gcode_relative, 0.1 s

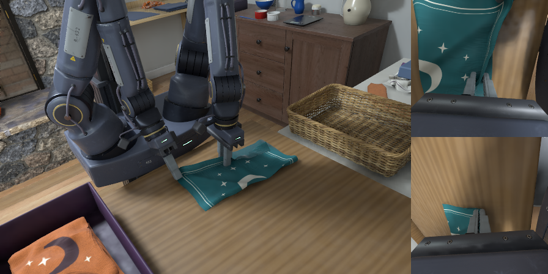R 278 -45 22, 48 7 -88, -88 12 -47, 2. L 317 94 19, -5 -5 -100, -100 8 5, 15. Base. Camera 860 -319 558, -69 46 -55, 60 79 -10

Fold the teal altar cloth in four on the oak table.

T1 G91 G1 X0.0 Y0.0 Z0.0 A0.0 B0.0 C0.0 S2.6
T2 G91 G1 X0.5 Y5.0 Z0.3
